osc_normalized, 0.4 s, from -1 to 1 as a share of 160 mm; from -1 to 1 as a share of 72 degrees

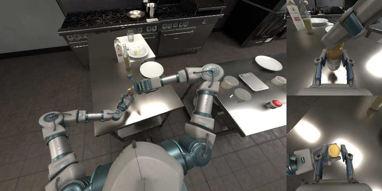R 512 -64 153, 54 38 -75, 56 -83 -1, 38. L 513 -64 88, 74 -64 -21, -66 -75 0, 42. Base. Head -18 58. Camera 76 -23 751, 50 -17 -85, -31 -95 0

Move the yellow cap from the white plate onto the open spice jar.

[0.001, -0.003, -0.023, -0.001, 0.004, 0.000, 0.44, 0.000, 0.000, 0.000, 0.000, 0.000, 0.000, 0.38, 0.000, 0.000, 0.000, 0.000, 0.000]
